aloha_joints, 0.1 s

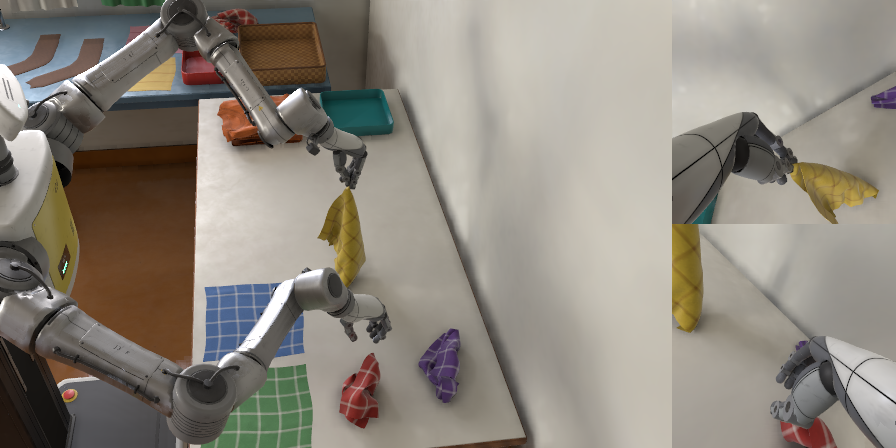R joints 64 45 -73 95 43 -59 61, 744 -126 66, 0 0 -100, 97 24 0, 26, tips 15 29 134, 25 72 135, 7 72 135, -11 72 132. L joints 110 55 -112 103 70 -54 89, 748 177 260, 0 0 -100, -99 -14 0, 0, tips 19 -52 133, 28 -58 137, 5 -40 129, -11 -51 131. Torso joints 676. Base. Camera 537 -1078 1288, 11 73 -68, 99 -13 2
[1.915, 0.962, -1.951, 1.797, 1.221, -0.949, 1.547, 0.00, 0.019, -0.052, 0.133, 0.028, -0.058, 0.137, 0.005, -0.040, 0.129, -0.011, -0.051, 0.131, 1.115, 0.780, -1.271, 1.666, 0.744, -1.030, 1.059, 0.25, 0.015, 0.029, 0.134, 0.025, 0.072, 0.135, 0.007, 0.072, 0.135, -0.011, 0.072, 0.132, 0.676, 0.000, 0.000, 0.000]

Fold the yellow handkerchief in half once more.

[1.890, 0.964, -1.955, 1.773, 1.204, -0.928, 1.534, 0.00, 0.024, -0.092, 0.107, 0.017, -0.026, 0.120, 0.005, -0.038, 0.128, -0.011, -0.051, 0.131, 1.115, 0.780, -1.271, 1.666, 0.744, -1.030, 1.059, 0.25, 0.015, 0.029, 0.134, 0.025, 0.072, 0.135, 0.007, 0.072, 0.135, -0.011, 0.072, 0.132, 0.676, 0.000, 0.000, 0.000]
